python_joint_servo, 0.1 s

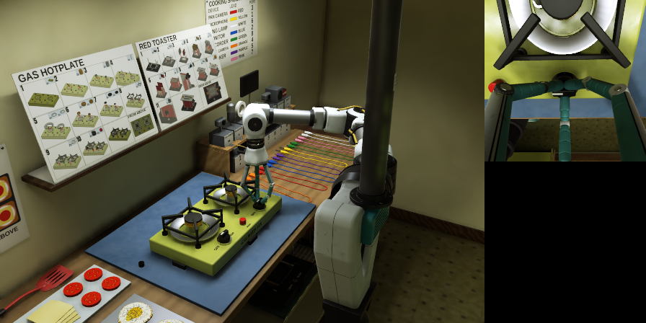R joints 88 71 -81 104 -88 97 -26, 452 -334 103, -6 1 -100, -51 -86 2, 8, tips 0 -9 198, 6 1 198, -15 8 199. Torso joints 343. Base. Camera -216 832 914, 48 -76 -44, -85 -53 -1
arm.servo_j([1.536, 1.233, -1.416, 1.818, -1.541, 1.700, -0.449])
arm.gripper.move(0.008)
arm.move_thumb(0.000, -0.009, 0.198)
arm.move_index(0.006, 0.001, 0.198)
arm.move_middle(-0.015, 0.008, 0.199)
torso.move(0.343)
base.move(0.000, 0.000, 0.000)

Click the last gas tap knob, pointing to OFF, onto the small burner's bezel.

arm.servo_j([1.537, 1.234, -1.465, 1.812, -1.551, 1.657, -0.456])
arm.gripper.move(0.000)
arm.move_thumb(0.000, -0.007, 0.198)
arm.move_index(0.000, 0.001, 0.197)
arm.move_middle(-0.006, 0.003, 0.197)
torso.move(0.342)
